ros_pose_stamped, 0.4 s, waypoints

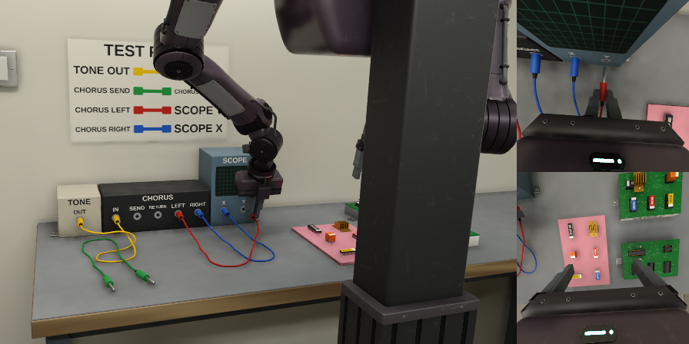R 371 -260 181, 24 1 -97, 0 -100 0, 110. L 530 3 50, 38 0 -92, 0 -100 0, 12. Base. Camera -706 473 440, 91 -36 -21, -36 -93 4
right_pose: {position: {x: 0.3710, y: -0.2599, z: 0.1813}, orientation: {x: -0.992, y: -0.001, z: -0.123, w: 0.002}}
right_gripper: {position: 0.1100}
left_pose: {position: {x: 0.5298, y: 0.0026, z: 0.0499}, orientation: {x: 0.981, y: 0.001, z: 0.194, w: 0.000}}
left_gripper: {position: 0.0120}
base: {forward: 0.0000, left: 0.0000, turn_left: 0.000}

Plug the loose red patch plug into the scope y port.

right_pose: {position: {x: 0.3708, y: -0.2604, z: 0.1813}, orientation: {x: -0.992, y: -0.001, z: -0.123, w: 0.002}}
left_pose: {position: {x: 0.5503, y: 0.0023, z: 0.0501}, orientation: {x: 0.981, y: -0.003, z: 0.195, w: 0.003}}
left_gripper: {position: 0.0005}
base: {forward: 0.0003, left: 0.0000, turn_left: -0.001}
